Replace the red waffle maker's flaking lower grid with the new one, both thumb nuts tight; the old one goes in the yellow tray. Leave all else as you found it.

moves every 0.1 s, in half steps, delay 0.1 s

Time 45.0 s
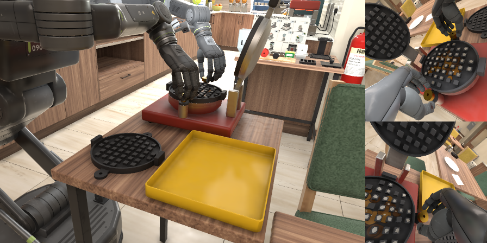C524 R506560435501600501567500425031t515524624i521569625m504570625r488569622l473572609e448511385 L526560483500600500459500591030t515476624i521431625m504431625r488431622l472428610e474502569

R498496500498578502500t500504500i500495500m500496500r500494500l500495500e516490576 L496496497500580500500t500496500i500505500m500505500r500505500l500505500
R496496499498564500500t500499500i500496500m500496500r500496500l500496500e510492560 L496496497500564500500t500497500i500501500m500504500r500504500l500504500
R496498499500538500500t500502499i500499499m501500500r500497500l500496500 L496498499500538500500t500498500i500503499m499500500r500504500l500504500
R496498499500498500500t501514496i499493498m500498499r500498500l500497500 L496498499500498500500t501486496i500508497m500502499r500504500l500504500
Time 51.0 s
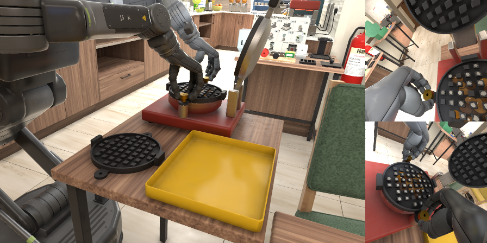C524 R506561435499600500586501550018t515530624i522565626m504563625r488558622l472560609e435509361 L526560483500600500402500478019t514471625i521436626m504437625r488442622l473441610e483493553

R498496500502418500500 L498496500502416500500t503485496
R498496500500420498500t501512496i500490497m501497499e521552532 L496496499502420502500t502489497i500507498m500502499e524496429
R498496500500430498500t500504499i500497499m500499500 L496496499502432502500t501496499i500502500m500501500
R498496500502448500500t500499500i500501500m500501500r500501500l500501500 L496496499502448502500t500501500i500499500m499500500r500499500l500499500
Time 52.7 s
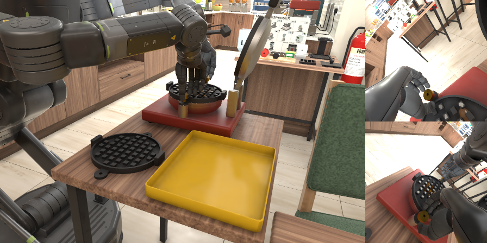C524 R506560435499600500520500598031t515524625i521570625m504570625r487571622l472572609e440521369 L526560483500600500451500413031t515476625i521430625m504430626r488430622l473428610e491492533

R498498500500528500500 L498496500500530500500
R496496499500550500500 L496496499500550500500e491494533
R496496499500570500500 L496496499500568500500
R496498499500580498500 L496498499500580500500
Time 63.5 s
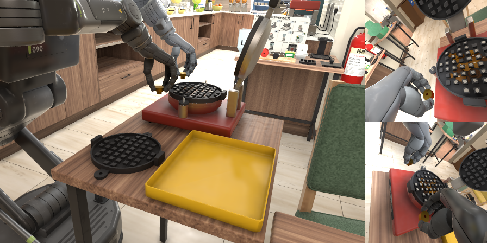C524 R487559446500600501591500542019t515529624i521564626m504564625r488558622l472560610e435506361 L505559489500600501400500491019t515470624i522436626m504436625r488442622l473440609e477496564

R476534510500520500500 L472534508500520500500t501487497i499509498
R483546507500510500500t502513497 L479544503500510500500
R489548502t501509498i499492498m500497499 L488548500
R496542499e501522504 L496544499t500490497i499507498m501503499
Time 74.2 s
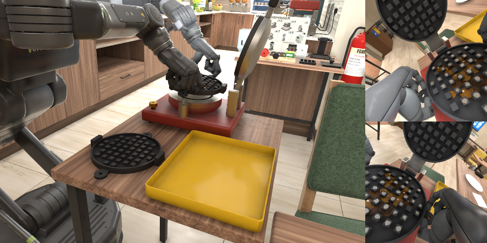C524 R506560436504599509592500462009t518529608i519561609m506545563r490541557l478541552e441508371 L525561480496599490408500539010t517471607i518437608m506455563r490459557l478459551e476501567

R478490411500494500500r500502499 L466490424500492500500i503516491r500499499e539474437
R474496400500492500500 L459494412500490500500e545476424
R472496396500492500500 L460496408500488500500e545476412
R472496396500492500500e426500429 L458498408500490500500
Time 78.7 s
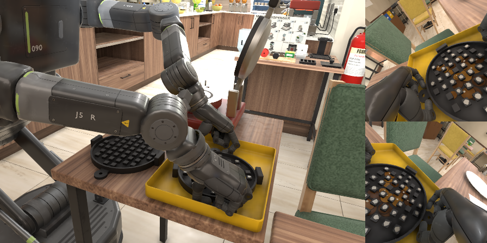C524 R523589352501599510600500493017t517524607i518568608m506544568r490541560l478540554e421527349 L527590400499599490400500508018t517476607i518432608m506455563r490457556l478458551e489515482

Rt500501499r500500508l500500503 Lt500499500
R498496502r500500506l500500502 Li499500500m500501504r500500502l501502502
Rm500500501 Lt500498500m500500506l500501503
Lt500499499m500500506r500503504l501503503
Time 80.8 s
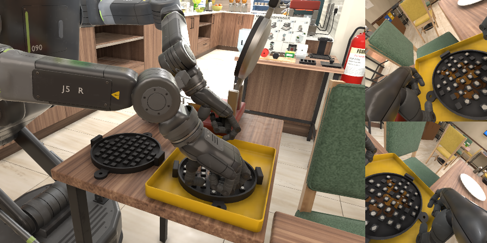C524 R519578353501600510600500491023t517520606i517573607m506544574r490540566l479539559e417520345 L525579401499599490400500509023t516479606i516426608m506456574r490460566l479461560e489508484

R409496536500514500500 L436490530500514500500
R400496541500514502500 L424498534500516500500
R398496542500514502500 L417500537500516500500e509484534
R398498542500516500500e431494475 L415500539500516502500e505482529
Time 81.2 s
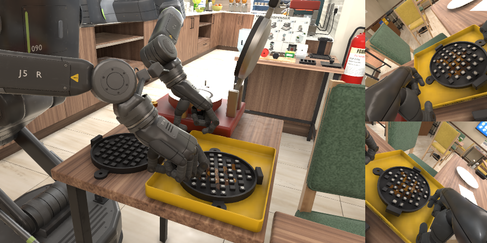C524 R499578361503600509598499481023t517520606i517573607m506544574r490540566l479539559e402518336 L511578407499599489402501519023t516479606i516426608m506456574r490460566l479461560e492504492

R398500540502516500500e434496479 L415500539500518502500e504486527
R398500540502516502500e436500484 L415498539502518502500e504490525
R398502540500514502500e441504488 L417500537502518500500e503494519
R405502537500514502500e447504491 L426502533500516500500e502496512
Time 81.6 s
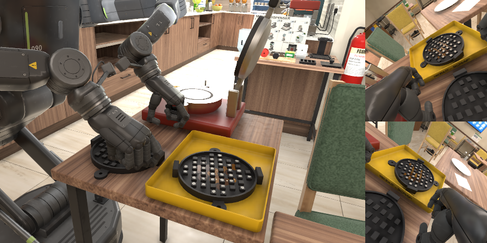C524 R478578369504599510595499469023t517520606i517573607m506544574r490540566l479539559e387517332 L493578415497599490405500531023t516479606i516426608m506456574r490460566l479461560e493501498

R418506533500512502500e458504495 L439508527500512500500e501502506
R439514525500508502500 L456516521500508502500e502508502
R463526516500504502500 L473524514
R482526509 L489524506
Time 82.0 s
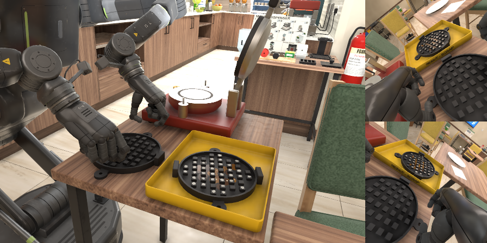C524 R462580375505599509592499462023t517520606i517573607m506544574r490540566l479539559e377518330 L481581420496599490408500539023t516479606i516426608m506456574r490460566l479461560e493501500

R493514505 L495512503
hold
hold
hold
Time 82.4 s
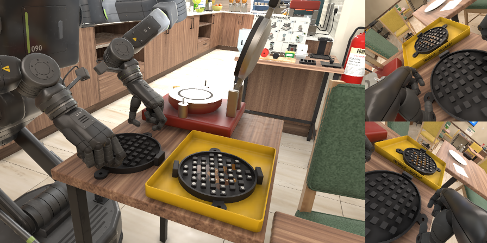C524 R461583376504599509592499462023t517520606i517573607m506544574r490540566l479539559e376520330 L480583421496599490408500539023t516479606i516426608m506456574r490460566l479461560e494503499

hold
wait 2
R501496504
hold
hold
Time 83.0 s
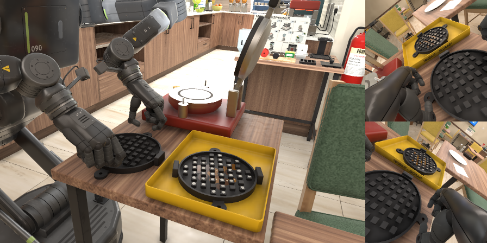C524 R461583376504600509592499462023t517520606i517573607m506544574r490540566l479539559e376520330 L480583421496599490408500539023t516479606i516426608m506456574r490460566l479461560e494503499

R498498502
R498500502 L500500502
R498514502502502500500 L500514502
R500528502 L500528502502500498500
R500532502 L498532500
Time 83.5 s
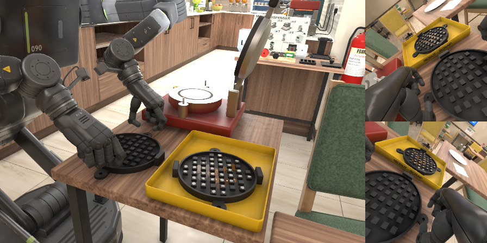C524 R461584376504599510592500461023t517520606i517573607m506544574r490540566l479539559e377520331 L480584421496599490408500539023t516479606i516426608m506456574r490460566l479461560e494504499

R500526502 L498524500
R500516502 L500516502
R497508504 L499510504
R500504502
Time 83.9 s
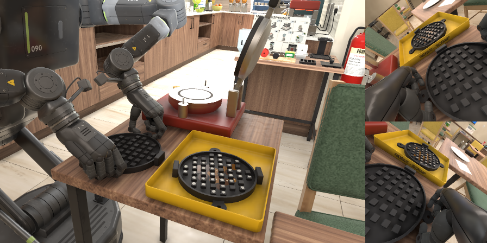C524 R461590376504599510592500461023t517520606i517573607m506544574r490540566l479539559e377523331 L480590420496600491408500539023t516479606i516426608m506456574r490460566l479461560e494509497

R500502502 L500502502
hold
hold
Rt500502501i500498501 Lt500498500i500502500
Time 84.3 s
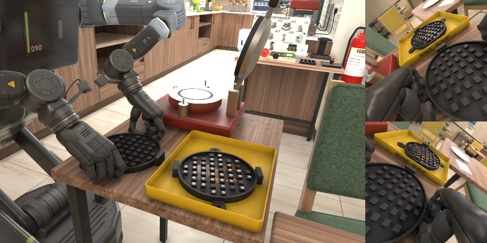C524 R461591376504599510592500461023t517520606i517573607m506544574r490540566l479539559e377523331 L480591421496600491408500539023t516479606i517427607m506456574r490460566l479461560e494509497

Rt501508501i501493501 Lt501492500i501507500
Rt501512501i501489501 Lt501488500i501511500
Rt501511500i501488500 Li501511501
Ri500495500 Li501504501
Rt500499499i501497498 Lt500505500i500502499
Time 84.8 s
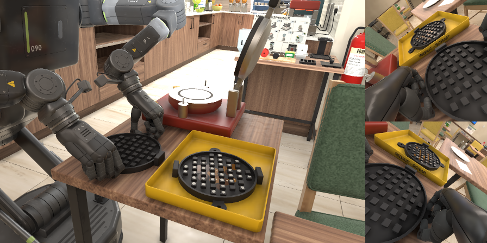C524 R461591376504599510592500461011t517528607i517564608m506544574r490540566l479539559e377523331 L480591420496600491408500539010t517471606i517435608m506456574r490460566l479461560e494509497

Rt500502497i502492495m500500498r500500498l500500498 Lt500498497i501507496m500500498r500499498l500499498
Rt500508495i502487493m500500497r500500497 Lt500492495i502512493m500500497r500500497l501500497
Rt500511495i502486493m500500497r500500497l501500497 Lt501488495i502512493m500500497r500500497l501499497
R498494502t501512495i503484493m500500497r500500497 L497494504t501488495i503515493m500500497r500500497l501499497
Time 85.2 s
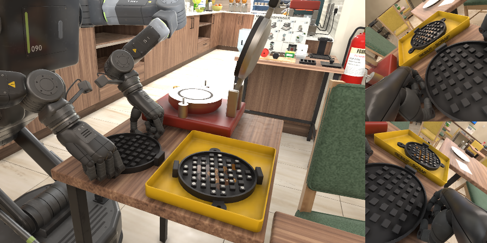C524 R461591376504599510592500461011t518528606i518563607m506544572r490540564l479539558e378523331 L480591420496600491408500539011t517472606i518437607m506456572r490460564l479461558e494509497

R498486502t501514494i504483492m500500497r500500497l501501497 L499486504t501486494i503516492m500500497r500500497e500486502
R498468500i503483492m500500497r500500497 L499468504i503517492m500500497r500500497l500500498e499474504
R498450500t499516492i499484491m500500497r500500497l500500498 L500450502t500485493m500500497r500500497l500500498e499464508
R497428508m500500497r500501497l500500498 L500426500498500500500e496452512
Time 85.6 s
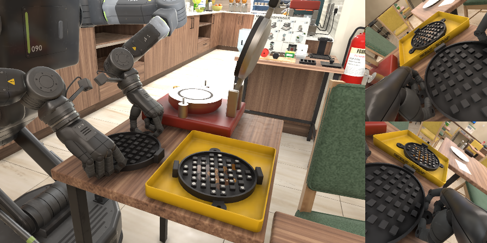C524 R462588375504599510592500460010t523527608i528560608m506544568r490540560l479540555e377522331 L480589421496600492408499539009t518472607i518439607m507456569r490460560l479460555e494507498

R497410504 L504408503t501484491m500500497r500499497l500499498e493440517
R500402500m500500497r500501498l500501498 L505402509e494438527
R506404503 L508402513m500500497l500499498e491442531
R515422519 L520422528m500499498r499499499e494452548
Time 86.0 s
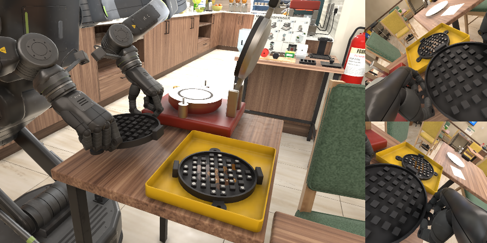C524 R461572377504599510592500461009t518529608i518561609m506544565r490541557l479540552e376516330 L480572420496599491408500539009t518471608i519439608m507456565r491459557l479459552e493496501

R527444535m500501499r499501499l500501499 L531444544
R542468555e581480513 L546468564
R554482569 L558482580r500498499l500499500
R560492579 L563492589
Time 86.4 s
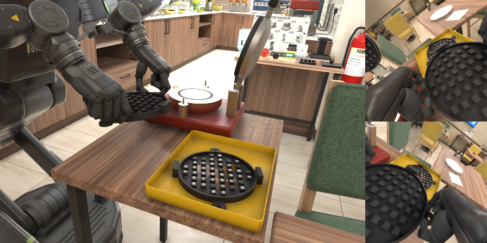C524 R467560384504599510592500462009t518529608i518561609m506545563r490542556l478541551e387511332 L486560427496599491408500539009t518471608i519439608m507455563r490458556l478459551e492489513

R560496581 L562496591e488510612
R560496581 L564496591e480510608
R560494581 L563494589e475512605
R560494581500502500500 L565494589e468514598
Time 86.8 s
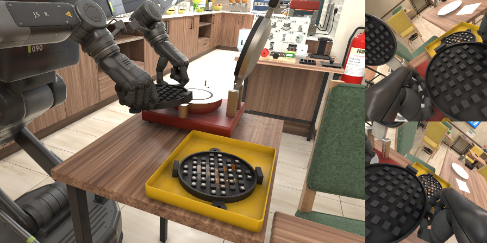C524 R480560402504599510592500462009t518529608i518561609m506545563r490542556l478541551e410510340 L498560445496599491408500540009t518471608i518439608m507455563r490457556l478458551e490491535

R560494581 L565494589
R560498581e580496572 L563496589
R560498581e573496577 L563496589
R557500576e563500575 L561500585
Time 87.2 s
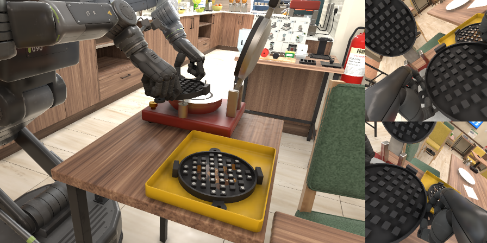C524 R493560419503599510592501462009t518529608i518561609m506545563r490542556l478541551e429510355 L512560463496599491408500540009t518471608i518439608m507455563r490457556l478458551e483495555

R551504571e555506574 L556504578
R542508555e541508559 L544506564
R530506537 L533504546
R516502517 L518500525
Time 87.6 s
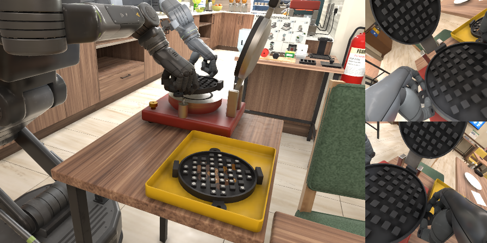C524 R504561435503599510592501461009t518529608i518561609m506545563r490542556l478541551e441510370 L523562478495599490408499539009t518471608i518439608m507455563r490457556l478458551e476499566

L506496511
hold
hold
R499500492 L504496501
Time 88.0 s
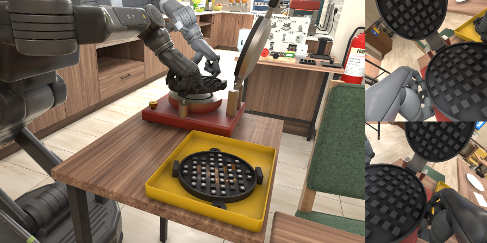C524 R507562438504599510592501461009t518529608i518561609m506545563r490542556l478541551e442511373 L525562481496599491408500539009t518471608i518439608m507455563r490457556l478458551e475500568

R502502490 L504498499
R500508490 L502504500
R497512491 L500508502
R497514493 L500512502
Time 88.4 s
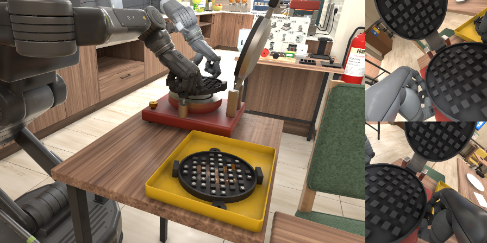C524 R507563437504599510592500462009t518529608i518561609m506545563r490542556l478541551e442512373 L526563481496599491408500539009t518471608i518439608m507455563r490457556l478458551e475500567

R497512493 L502512502
R497510493 L502510502
R497510493 L500508502
R497510493 L500506502t501485490i503514492
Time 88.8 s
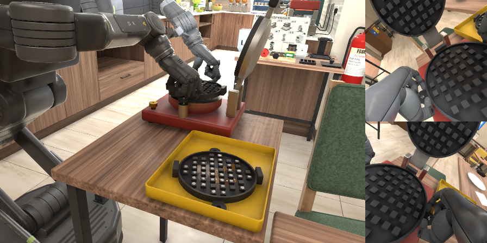C524 R507567437504599510592500461009t518529608i518561609m506545563r490542556l478541551e442514373 L526567481496599491408500539009t518471608i518439608m507455563r490457556l478458551e476502567

R499506494t500512493i502488494r500501500 L500504502t501488493i502511495
R499502494t500504498i501495498 L500500502t499496498i499505498
Rt500499500i500500499r500499500 Lt497501500i496500499
Rt500498500i500501499r500499500 Lt498502500i498499499
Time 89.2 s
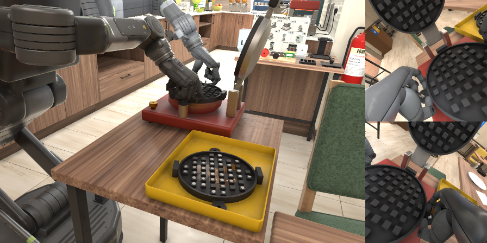C524 R507568437504599510592500461009t518529608i519561610m506545563r490543556l478542551e442515372 L526569481496599491408500539008t519470607i520439609m507455563r490457556l478458551e476502567

Rt499497500i499502499 Lt499503500i499498499
Rt499497500i499503500 Lt499503500i499497499
Rt499494501i499507500m500500502r500500501l500499501 Lt499505500i499493500m500500502r500501501l500501501
Rt499496499i499507499m500499506r500498503l501497503 Lt499503500i499494500m500501506r500501502l500500503
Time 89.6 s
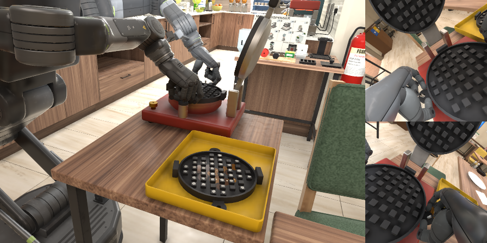C524 R507569437504599510592500461013t518526608i518563609m506545563r490542556l478541551e442515372 L526569481496599491408500539013t518473607i518436608m507455563r490457556l478458551e476502567

R498496500t499499499i499504499m500500506r500499506l500498505 Lt499501499i499497500m500502507r500502506l500501504
Rt500502498m500500506 Lt500499499m500501507r500501504l501502506
Rt500502499m500500505r500500503l500500502 L498496498m500500505r500501507
R498490500m500499504r500500502l501501503 L498488498r500501505l500500502
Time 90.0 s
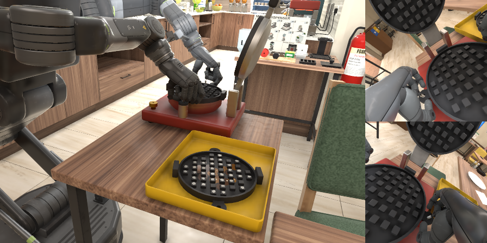C524 R507569437504599510592500461019t517523607i517569608m506544569r490540562l478539555e442515372 L526569481496599491408500539017t517476607i517431608m507457571r490459561l478459555e476502567

R498480500r500500502 L498480500r500501503l500500502
R496466499m500500502r500500502l500500502 L496466499m500500501r500500501e498484500
R496456499m500500501r500500502l500500501 L496456499r500500501l501501502
R496448499r500500502l500500501 L496448499l501501501
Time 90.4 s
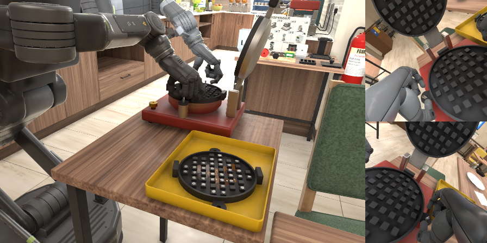C524 R507565437504599510592500461017t517524606i517569608m506543574r490540564l479540558e442513372 L526565481496599491408500539017t517475606i517431608m506457574r490460565l478460559e475501567

R498452498l501500501e500470502 L498452500
R498468500 L498468498
R498488500 L498486498
hold
